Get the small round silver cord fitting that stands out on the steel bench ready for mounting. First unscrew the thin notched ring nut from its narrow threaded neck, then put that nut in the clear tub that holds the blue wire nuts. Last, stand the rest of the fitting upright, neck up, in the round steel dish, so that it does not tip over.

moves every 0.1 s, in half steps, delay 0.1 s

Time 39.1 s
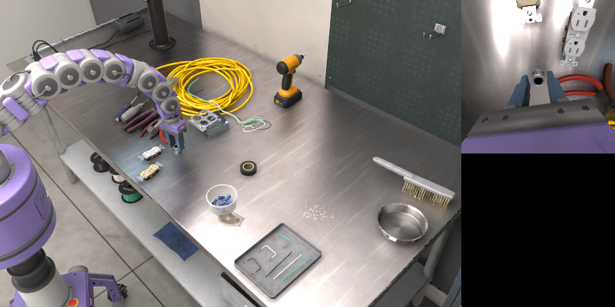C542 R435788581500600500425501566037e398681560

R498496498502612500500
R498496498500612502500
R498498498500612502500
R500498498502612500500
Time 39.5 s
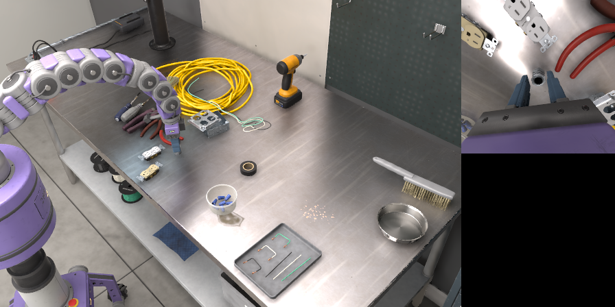C542 R435788581500600499499501600037e398681560

R500496498502612498500
R498496498500610500500
R498496498500610500500
R498496498502612500500
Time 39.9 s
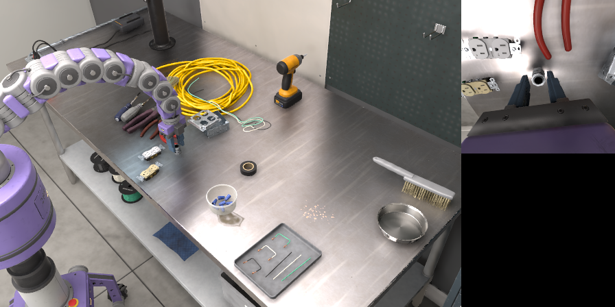C542 R435788581500600499573501569037e398681561

R500496496502612500500
R500496496502612500500
R498498498500612500500
R498496498500610500500
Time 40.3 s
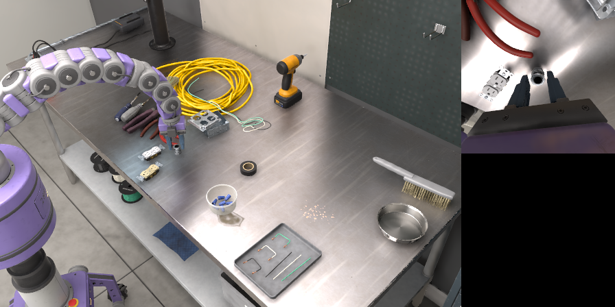C542 R435788581500600500600500491037e398681560

R498496498502592500500
R500496498502570500500
R500496498500540500500
R498498498
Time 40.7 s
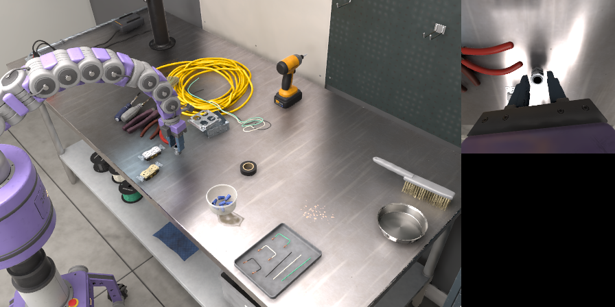C542 R435788581499600500576501436037e398681560

hold
R498496498500500500464
hold
hold
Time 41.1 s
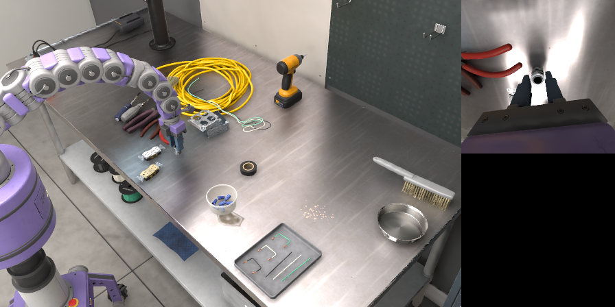C542 R435788581499600500575500433030e398681561

hold
hold
R500502498
R500506498
hold
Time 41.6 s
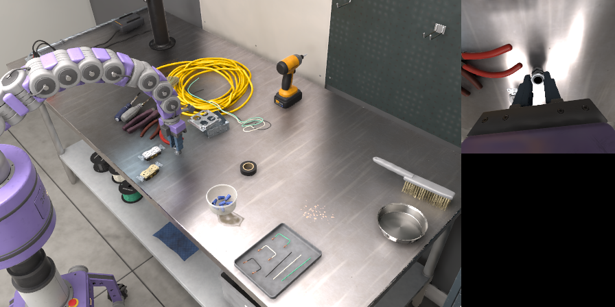C542 R435788581499600500575500433026e398681561

hold
R498506496500478500500
R498506496500452500500
R498506496500424500500
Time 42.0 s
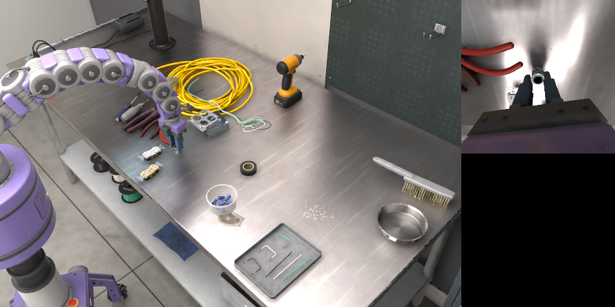C542 R435788581500600500582500442026e398682561

R498506498500404500500
R498506498498396500500
R498506498498392500500
R498506496500392500500
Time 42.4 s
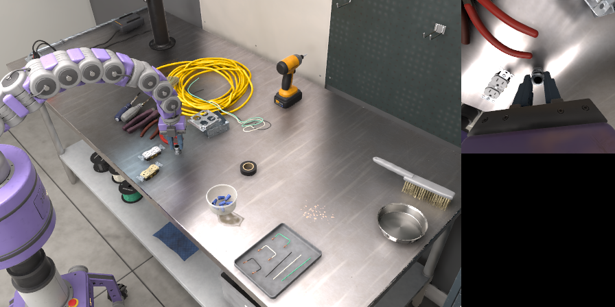C542 R435788581500600500600500498026e398682561

R498506496500392500500
R498506496498394500500
R498506496498392500500
R498506498500392500500
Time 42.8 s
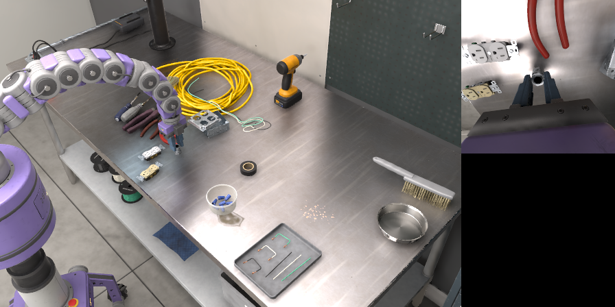C542 R435788581500600499564501577026e398682561

R498506498500394500500
R498506496500394498500
R498506496498392498500
R498506496498392500500
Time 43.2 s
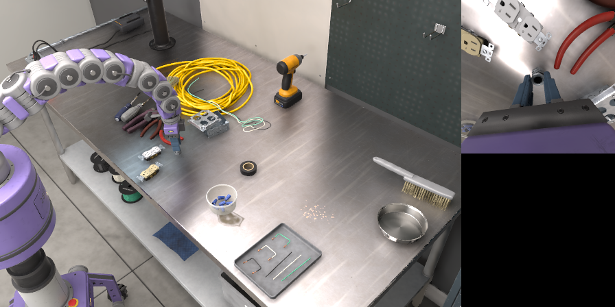C542 R435788581501600500491500600026e398682560

R498506498498392500500
R498506496498394500500
R498506496498392500500
R498506496498392500500
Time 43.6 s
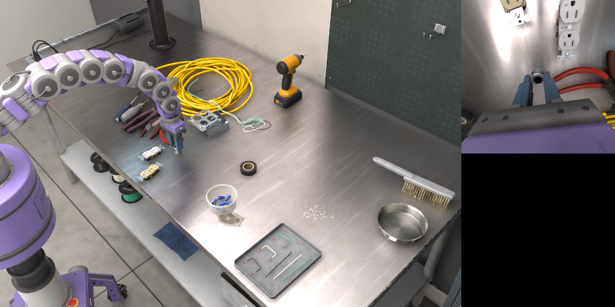C542 R435788581500600500422500563026e398682560

R498506496498392500500
R498506496500392500500
R498506498500394498500
R498506498498394498500
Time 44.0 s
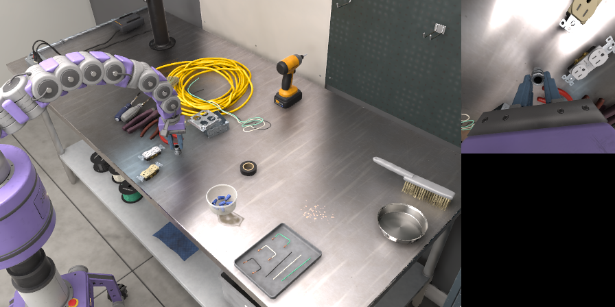C542 R435788581500600501401500489026e398682559

R498506498498392498500
R498506496500392500500
R498506496500392500500
R498506496500394500500
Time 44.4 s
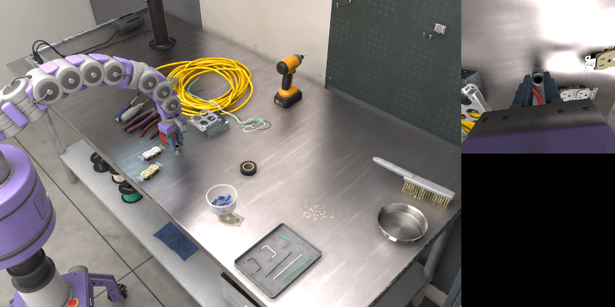C542 R435788581500600500438500421026e398683558

R496506496500398500500
R498502496500418500500
R498498498500448500500
R496498498500474500500
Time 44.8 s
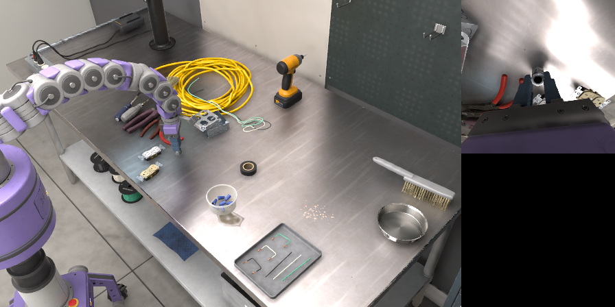C542 R435788581500600500499500400026e398685556

hold
R496498496500498500500
R498498496
R498498496500500500511
hold
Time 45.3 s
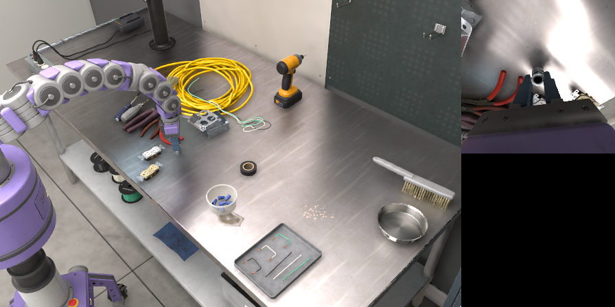C542 R435788581499600500506500400026e397685555

hold
hold
R498496498500504500500
R500496498500526500500
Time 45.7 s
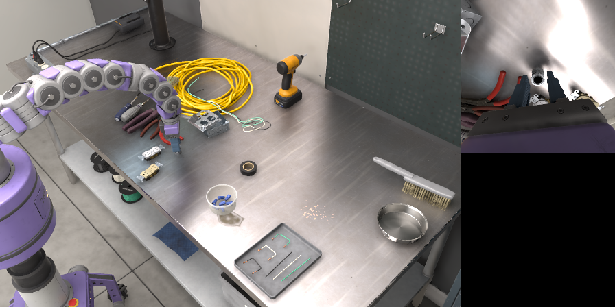C542 R435788581499600500506500400037e397685555

R500498498502554500500
R498498498502582500500
R498496498500602500500
R500494500500610500500
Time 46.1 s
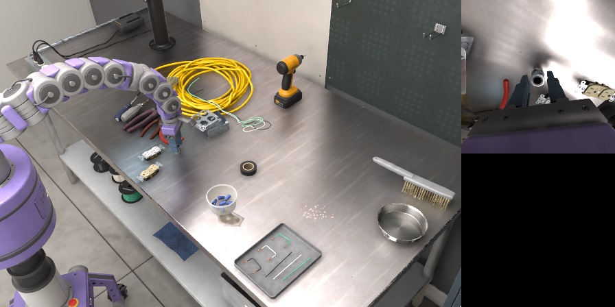C542 R435788581499600501469500405037e398684556

R500494498500612500500
R500496496500610500500
R500496498500612500500
R500496498500612500500
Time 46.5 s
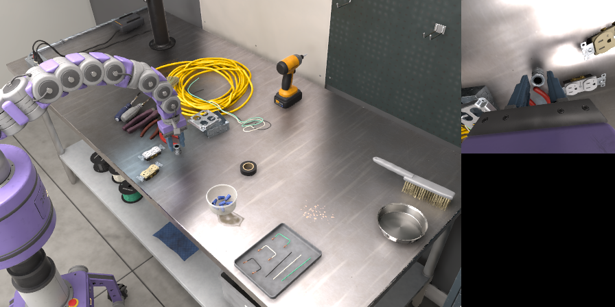C542 R435788581500600500409500459037e398682558

R498496498500610500500
R498496498500610500500
R500496498502612500500
R500496498502614500500
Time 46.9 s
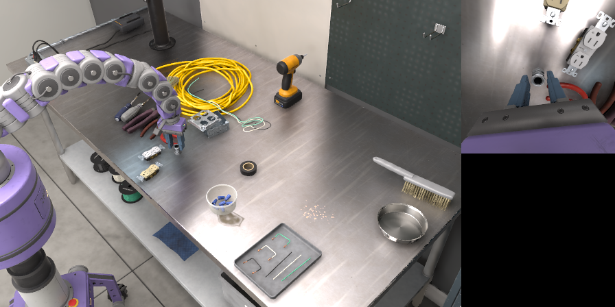C542 R435788581500600500408500539037e398682560

R498496498500612500500
R498496496500612500500
R498496498500610500500
R500496498500610500500
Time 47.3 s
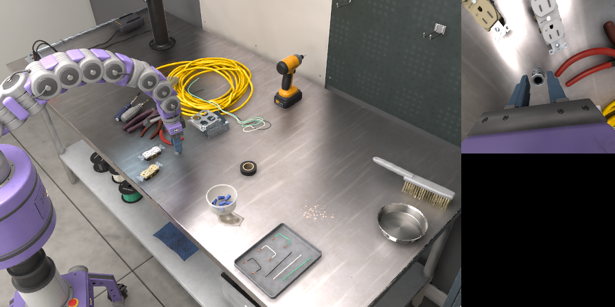C542 R435788581500600500468500595037e398681560

R500496498502612500500
R498496498502612500500
R498496496502612500500
R498498498500612500500
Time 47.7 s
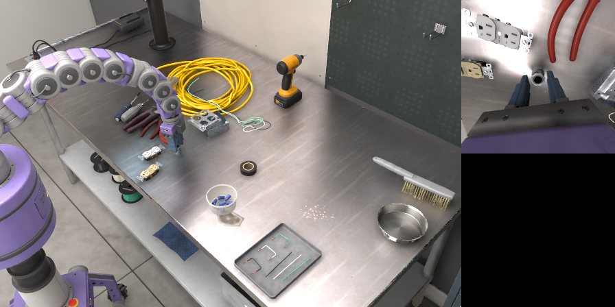C542 R435788581500600500548500588037e398681560

R498498498500614500500
R498496498502612500500
R500496496502612500500
R500496498502612500500
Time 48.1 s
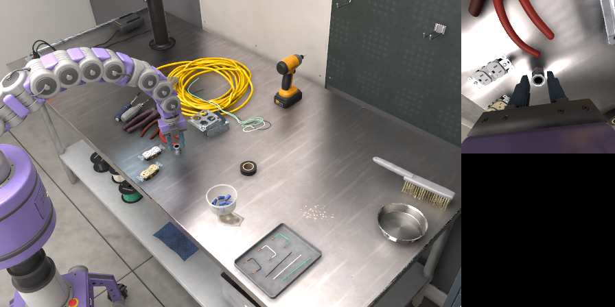C542 R435788581500600500597500523037e398681560

R498496500500608500500
R498496498500592500500
R498498498500572500500
R500496498500540500500
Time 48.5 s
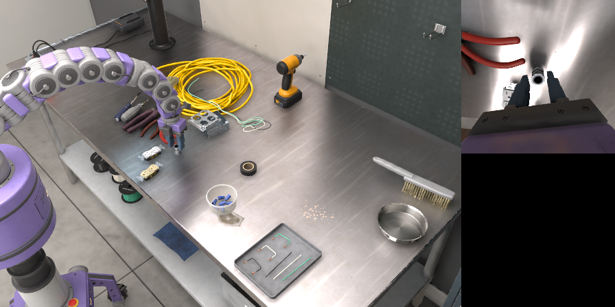C542 R435788581499600500586500448037e398681561

R500496498500514500500
hold
R498498496502500500464
hold
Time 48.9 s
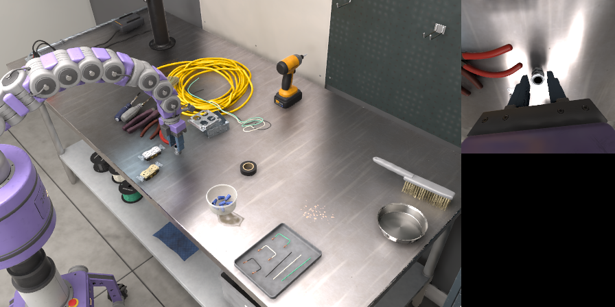C542 R435788581499600500575500433037e398681561

hold
hold
hold
R498500498
R500504498
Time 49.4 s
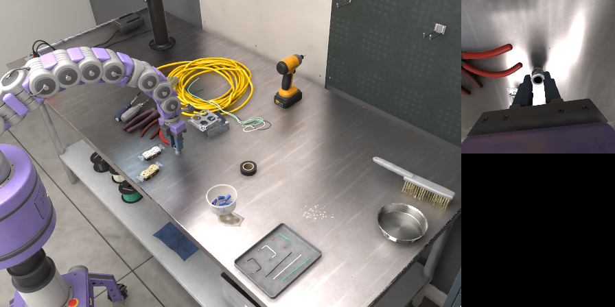C542 R435788581499600500575501433026e398681560

R500506498
hold
hold
R498506498500478500500
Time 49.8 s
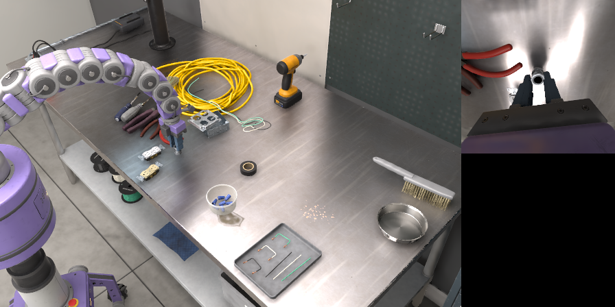C542 R435788581499600500575501434026e398682560

R498506498500452500500
R498506498498424500500
R498506498498404498500
R498506498500394500500
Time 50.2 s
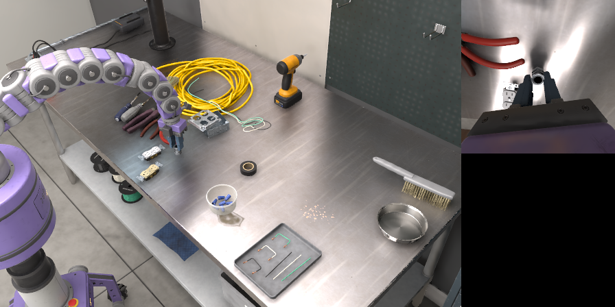C542 R435788581499600500592501461026e398682561

R498506498500392500500
R498506498498392500500
R498506498498392498500
R498506498500394500500
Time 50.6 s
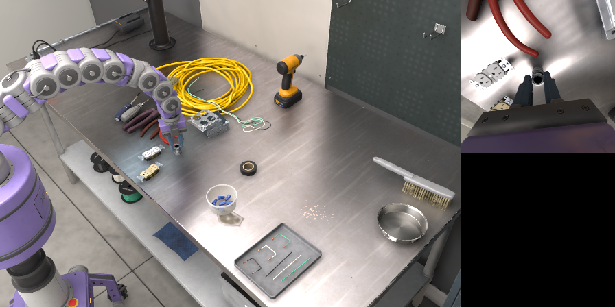C542 R435788581500600500593501537026e398682561

R498506498500392500500
R498506498498392500500
R498506498498392500500
R498506498500392500500
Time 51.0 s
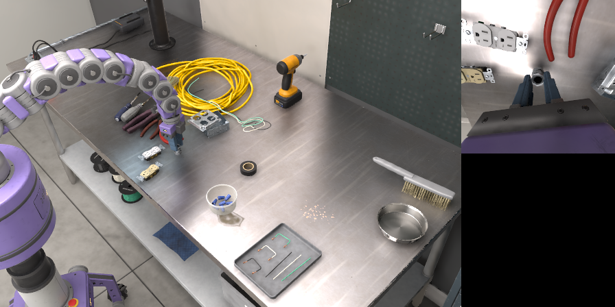C542 R435788581500600499539501592026e398682560

R498506498500392498500
R498506496498392498500
R498506496498392500500
R498506498498394500500
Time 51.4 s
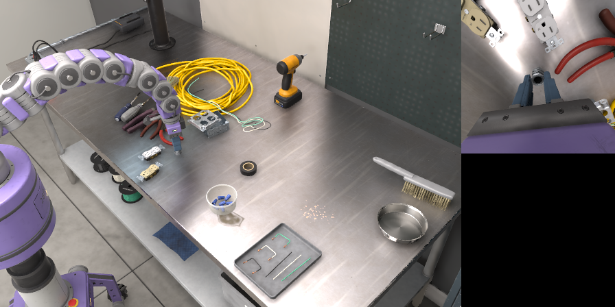C542 R435788581501600500461500592026e398682560

R498506498498392500500
R498506496498392500500
R498506496500392500500
R498506498500392498500
